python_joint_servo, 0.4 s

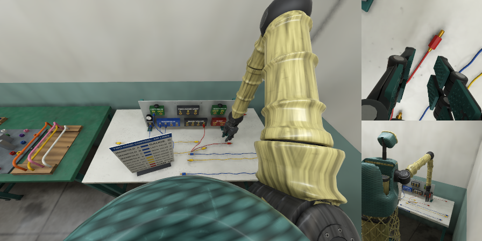R joints 123 24 -18 118 121 0 -64, 518 -506 94, 0 -6 -100, -100 -5 0, 30. Torso joints 827. Base. Head -16 49. Camera 126 -23 873, 63 -18 -75, -28 -96 0
arm.servo_j([2.148, 0.418, -0.318, 2.060, 2.112, 0.004, -1.109])
arm.gripper.move(0.030)
torso.move(0.827)
base.move(0.000, 0.000, 0.000)
head.move(-0.283, 0.853)

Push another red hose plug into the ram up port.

arm.servo_j([2.124, 0.422, -0.331, 2.049, 2.215, -0.006, -0.970])
